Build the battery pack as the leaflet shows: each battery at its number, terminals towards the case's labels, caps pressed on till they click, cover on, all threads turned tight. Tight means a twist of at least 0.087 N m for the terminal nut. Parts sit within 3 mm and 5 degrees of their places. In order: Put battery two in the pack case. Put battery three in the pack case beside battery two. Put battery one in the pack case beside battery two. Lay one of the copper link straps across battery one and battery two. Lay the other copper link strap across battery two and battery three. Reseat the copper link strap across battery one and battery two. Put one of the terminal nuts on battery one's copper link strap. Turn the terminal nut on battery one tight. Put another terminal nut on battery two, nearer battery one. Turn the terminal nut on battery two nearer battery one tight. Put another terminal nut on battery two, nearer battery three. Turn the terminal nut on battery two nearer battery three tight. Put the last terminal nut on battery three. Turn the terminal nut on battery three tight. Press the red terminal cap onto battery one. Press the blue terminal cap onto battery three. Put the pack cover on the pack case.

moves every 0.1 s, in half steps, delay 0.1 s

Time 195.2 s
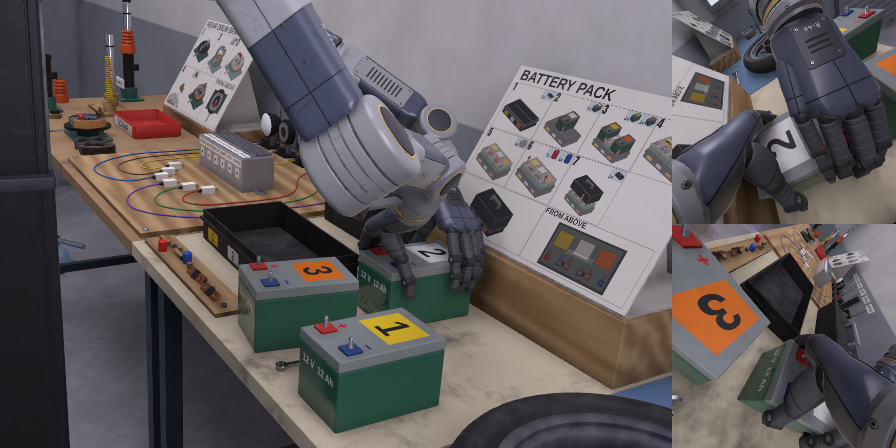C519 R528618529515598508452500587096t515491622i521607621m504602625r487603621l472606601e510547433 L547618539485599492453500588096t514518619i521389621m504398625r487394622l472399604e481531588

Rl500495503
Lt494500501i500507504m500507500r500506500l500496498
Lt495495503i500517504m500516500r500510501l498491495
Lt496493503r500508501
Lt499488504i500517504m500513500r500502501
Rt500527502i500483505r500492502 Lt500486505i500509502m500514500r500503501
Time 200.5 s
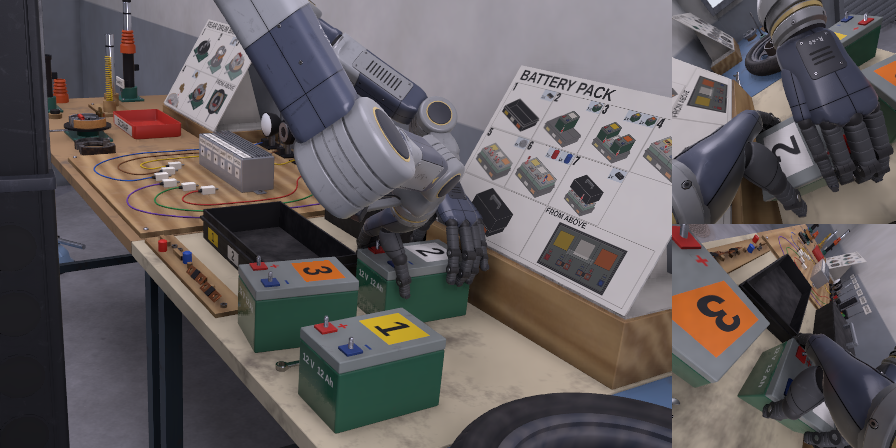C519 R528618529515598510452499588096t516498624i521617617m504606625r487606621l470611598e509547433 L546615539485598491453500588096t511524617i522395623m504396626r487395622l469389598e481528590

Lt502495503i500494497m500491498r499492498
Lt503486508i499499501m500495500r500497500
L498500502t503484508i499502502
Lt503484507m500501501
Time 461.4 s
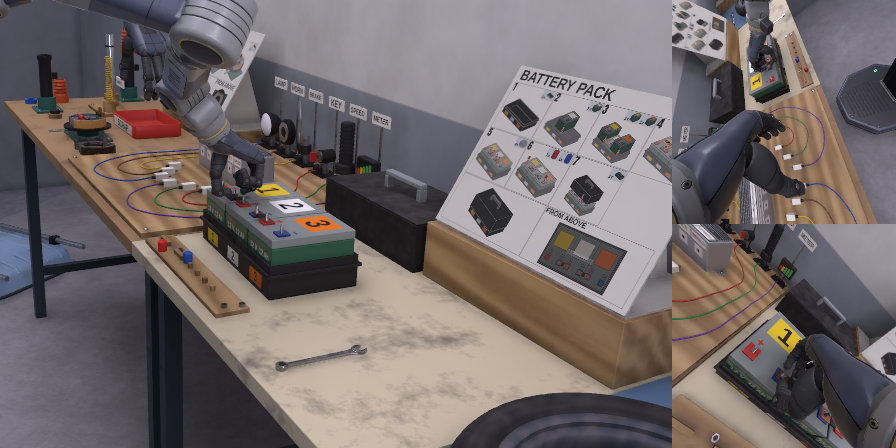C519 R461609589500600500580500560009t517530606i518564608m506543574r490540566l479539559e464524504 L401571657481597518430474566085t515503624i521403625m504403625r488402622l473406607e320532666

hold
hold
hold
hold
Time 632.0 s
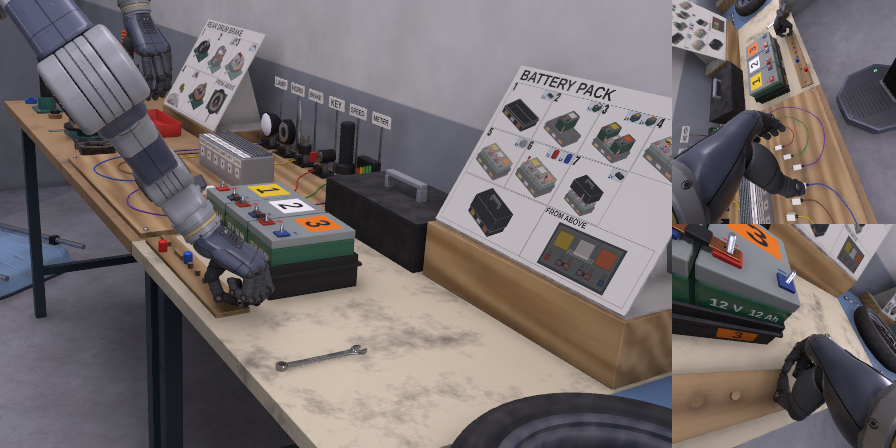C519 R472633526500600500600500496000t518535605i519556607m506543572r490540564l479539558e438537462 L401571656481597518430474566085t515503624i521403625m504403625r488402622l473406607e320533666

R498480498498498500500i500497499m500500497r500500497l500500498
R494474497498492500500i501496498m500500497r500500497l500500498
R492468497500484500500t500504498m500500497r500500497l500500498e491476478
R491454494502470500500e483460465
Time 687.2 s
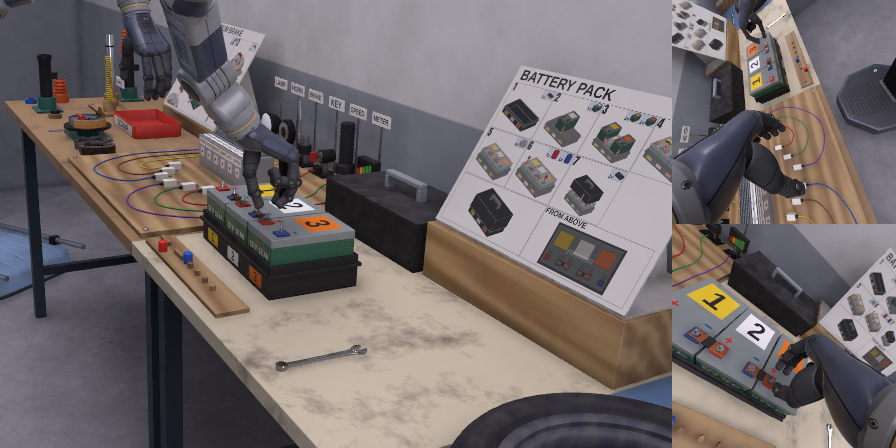C519 R479599559500600500586500551018t515531624i524563625m506563625r490540566l479539560e461503481 L401571657481597518430474566085t515503624i521403625m504403625r488402622l473406607e320532666

R496516499t500505499i500498500m500498499r500500499l500500499
R498514498t501507498i500497500m500497499r500500497l501500497
R498510498t500498501i501499501m500500501r500500501l500500501
R498506500m500501501l500500501e503504509
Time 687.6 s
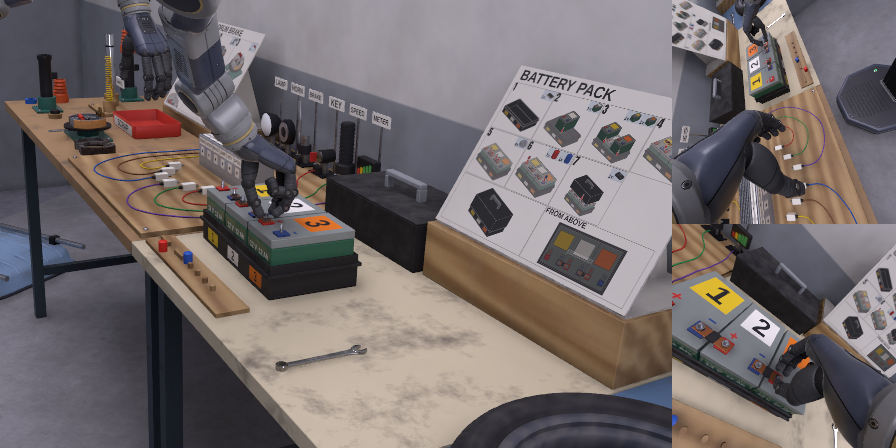C519 R478604559500600500586500551009t516537623i523561625m506560624r490540565l479539558e461507481 L401571657481597518430474566085t515503624i521403625m504403625r488402622l473406607e320532666

Rt499494502r500500502
hold
hold
Rt500507500i500493500m500495500
hold
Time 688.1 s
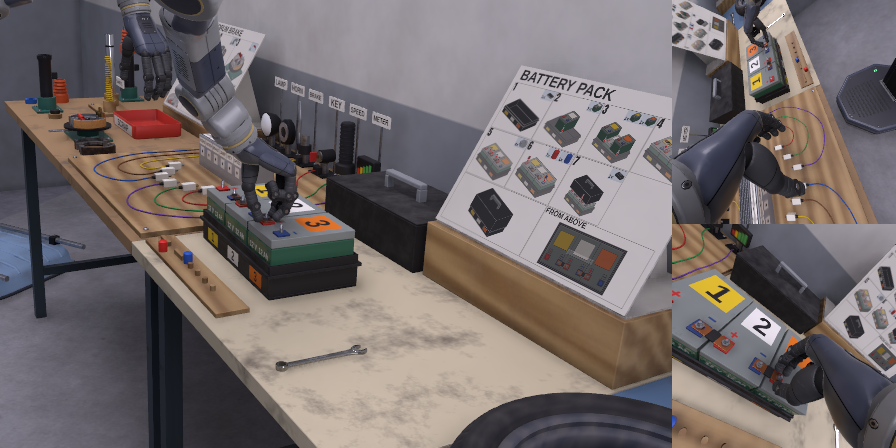C519 R478604559500600500586500551014t515532625i524562626m507561625r490540566l479539559e461507481 L401571657481597518430474566085t515503624i521403625m504403625r488402622l473406607e320532666

Ri500493499m500495500
Rt500502499i499499499m500495500
R496502499500502500500t501516494i498491497m499493497r500500499l500500499
R496506499500506500500t503529487i496485494m499487493r500500497l501500497
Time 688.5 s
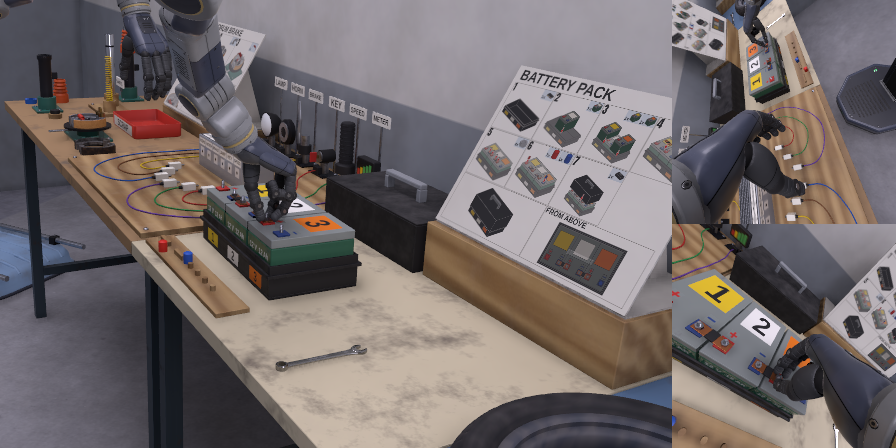C519 R478604559500600500586500551005t515536625i524556626m507557626r490540566l479539559e461507481 L401571656481597518430474566085t515503624i521403625m504403625r488402622l473406607e320532666

R496508497500514500500t505539479i496480491m498482489
R498508498500526502500i496480490m498480487r500500497
R498508500500534502500t506537479i497479490m497480488r500500497l501501497e503532517
R496508501500536502500e504532523
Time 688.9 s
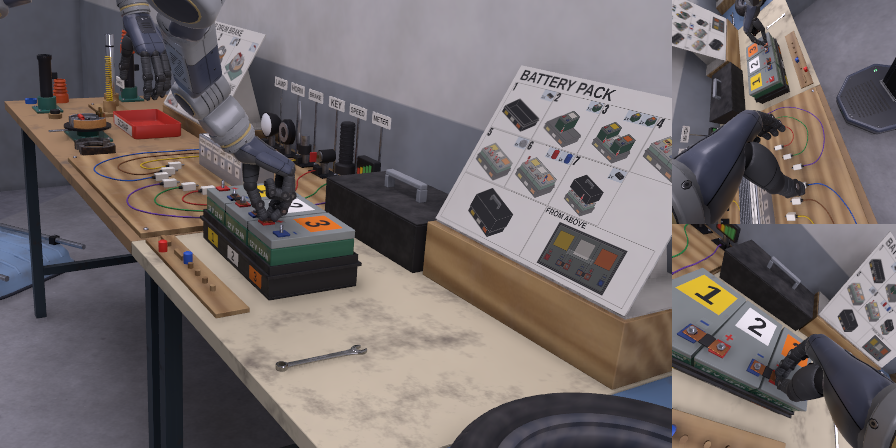C519 R478604559501600500591499541000t514541624i520551624m509558626r490540563l479539557e461510482 L401571656481597518430474566085t515503624i521403625m504403625r488402622l473406607e320532666

R496510501500538502500m496480488r500500497e504534525
R494508501500538502500t510529482i497486492r500500497l500500498e504532525
R488506498500528502500t507522486l500500498e503524521
Ri497490494r500501497l500500498
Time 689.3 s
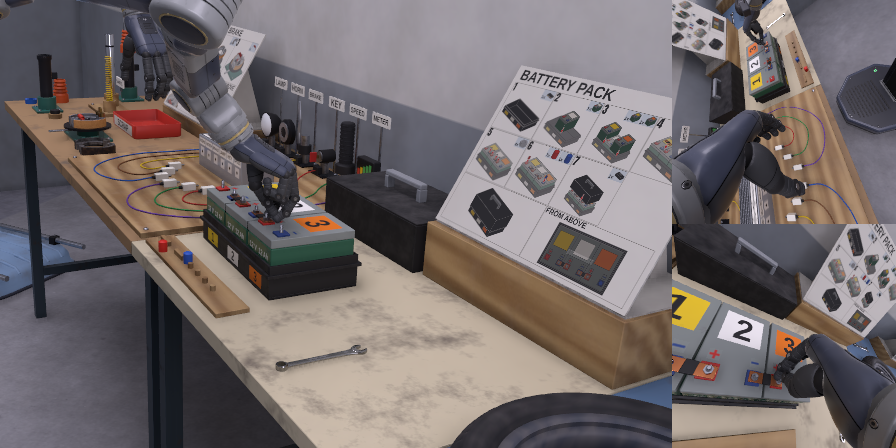C519 R479605559501600500599499514000t512554619i522545622m508559626r491540560l479540554e462517486 L402572657481597518430474566085t515503624i521403625m504403625r488402622l473406607e320532666

Ri497491495l500501499
Rr499501499l500501499
Rt507519487i498495497r499501499
R492500497t506513492i498500500m497480490r499501499l500501499
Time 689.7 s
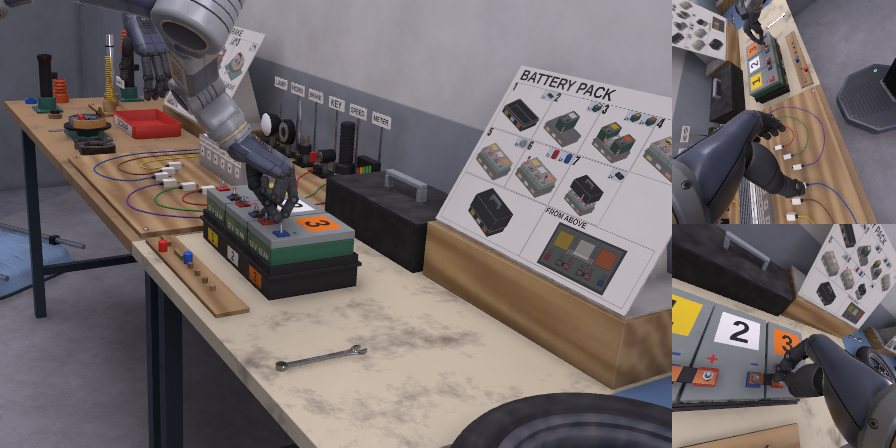C519 R479605559501600500600499509000t512556618i522541619m508560627r490541557l479541552e462518487 L401571657481597518430474566085t515503624i521403625m504403625r488402622l473406607e320532666

R492492497500502502500t505506497i499503502m498484493r500501498l500501499
R492486497t504498501i500506503m500488494r500501498l500501498
R499480496t502489505i501506503m504498499r500501498l500501498
R501478496t500486506i502506503m502500500r500502499l500501500
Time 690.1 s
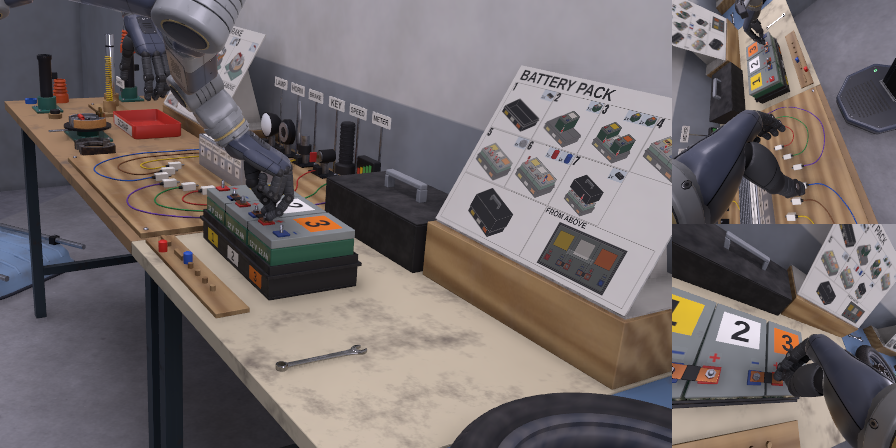C519 R478603559500600500600500508000t515557617i522545622m505554625r490542555l478542550e462517487 L401571657481597518430474566085t515503624i521403625m504403625r488402622l473406607e320532666

R500482498t499486505i502506503r500500502l500499502
R500488500i503505503m501499500r500499504l501498503
R498494500t498487504r500499504l501498503
Rt497487504i503506503r500499503l501499503
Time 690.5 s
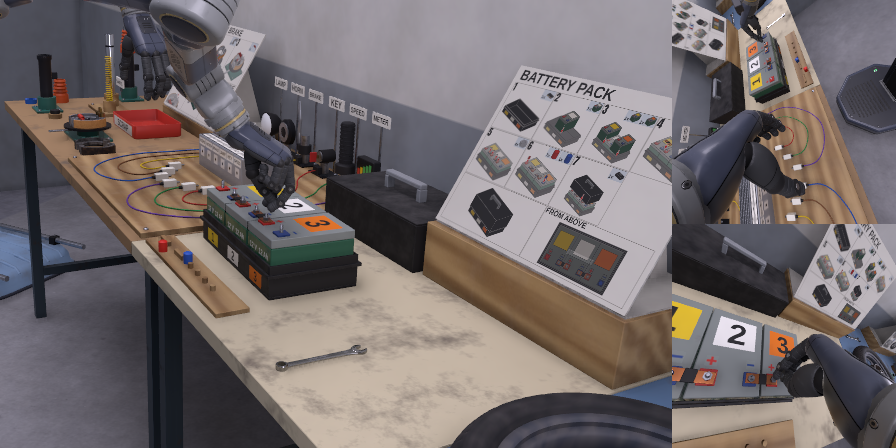C519 R478600559500600500600500508000t516556617i523546623m506555625r490542557l478541551e462515486 L401571656481597518430474566085t515503624i521403625m504403625r488402622l473406607e320532666

hold
Rt496488503i503506502r500500501
Rt496487503i504509502
Rt495478505i505519504m499494493r500500501
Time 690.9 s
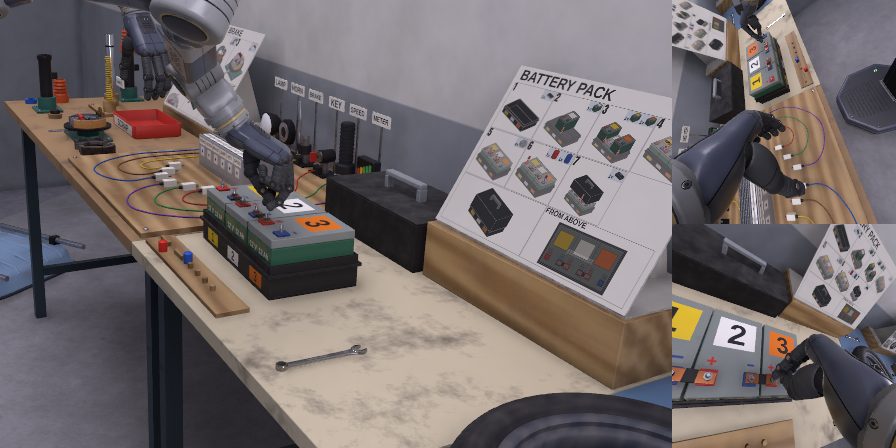C519 R478599559500600500600500508000t516553616i524546624m506553625r490541560l479540554e462515486 L401571657481597518430474566085t515503624i521403625m504403625r488402622l473406607e320532666

Rt492460507i503539505m499487476r500500502l500500501
Rt492448505i496549500m500490460r500500503l500500502
Rt494452499i494538497m501496460r500501503
Rt502469496i494524495m501502476r500500503l500500502
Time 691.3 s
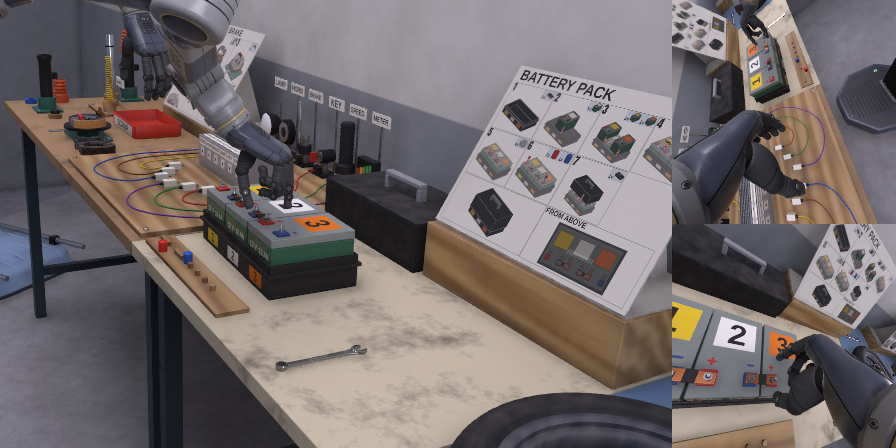C519 R478599559500600500600500508039t508511624i526590628m505540592r490541562l478540556e462515486 L401571657481597518430474566085t515503624i521403625m504403625r488402622l473406607e320532666

Rt504484498i497510497l500500502
Rt503496500i495503499m500501496
Rt500499501i495502499r500499501l500500502
Rt501501501
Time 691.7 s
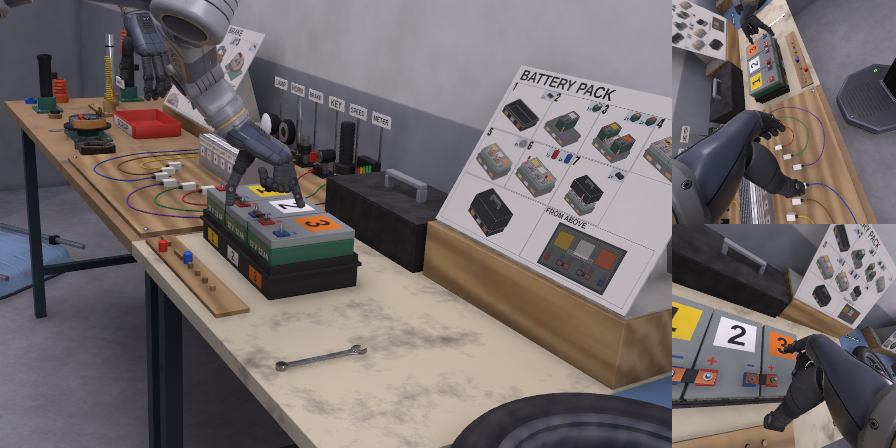C519 R478599559500600500600500508070t511489621i520604625m506543576r490541564l478540558e462515486 L401571657481597518430474566085t515503624i521403625m504403625r488402622l473406607e320532666

Rt503500501i497501499r500499501
Rl501499501
Rr500500501
hold
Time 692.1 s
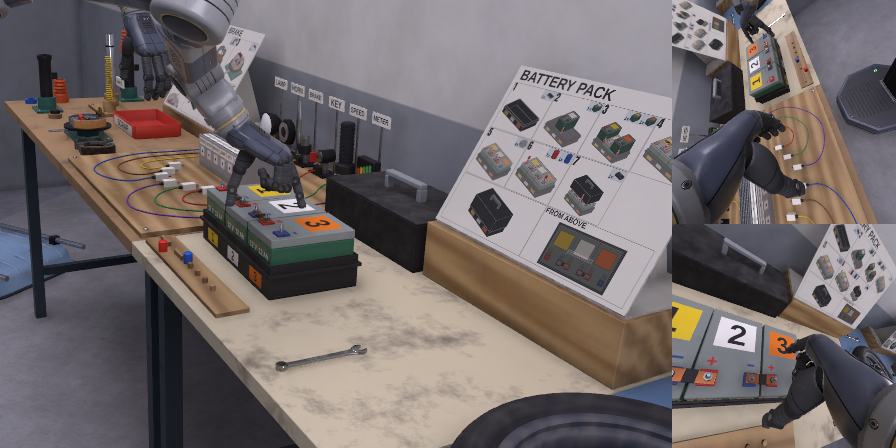C519 R478599559500600500600500508071t514489622i516605624m506544575r490540566l479539560e462515486 L401571657481597518430474566085t515503624i521403625m504403625r488402622l473406607e320532666

Rt501500501
Ri499500500
hold
Rt501500500
hold
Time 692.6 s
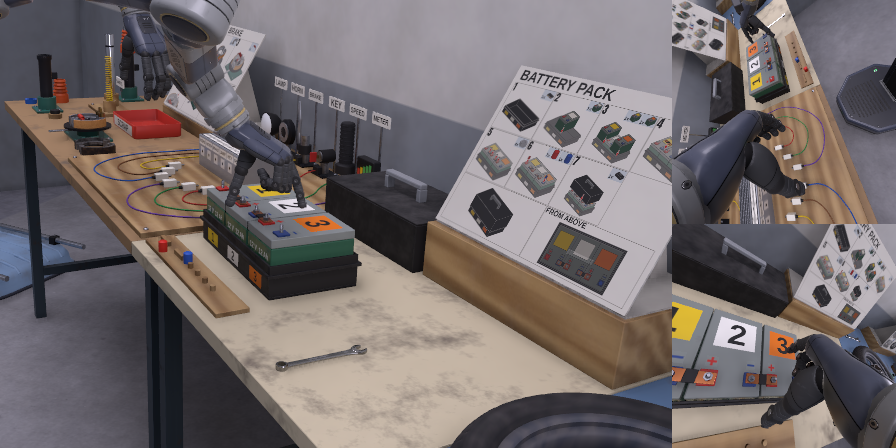C519 R478599559500600500600500508071t515489623i515606623m506544575r490540566l479539560e462515486 L401571657481597518430474566085t515503624i521403625m504403625r488402622l473406607e320532666

hold
Rt500499500
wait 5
R500498498500498500500t500503501i500498501
R501500496500496500500t500511502i500484502
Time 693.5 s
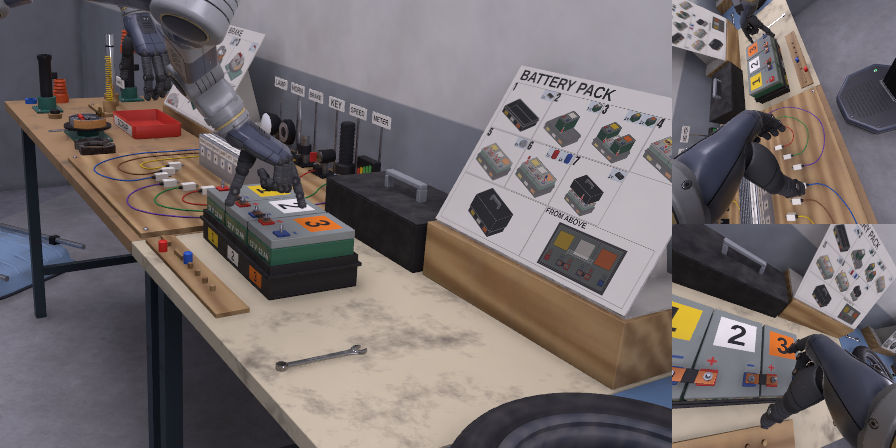C519 R478599559500600500600500508072t515488623i515606623m506544575r490540566l479539560e462515486 L401571657481597518430474566085t515503624i521403625m504403625r488402622l473406607e320532666

R503500492500492500500t500513501i500482498
R503502494500490500500t500512500e500488498
R500502498500490500500t500508497i500490487
R498502500500490500500t500509492i501489485
